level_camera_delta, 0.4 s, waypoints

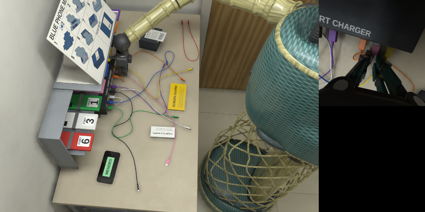R -202 1359 1068, -8 100 1, 8 0 100, 15. Base. Camera 1396, 0 85 52, 100 0 0

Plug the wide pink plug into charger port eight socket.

R491496501500500503493 B500500500
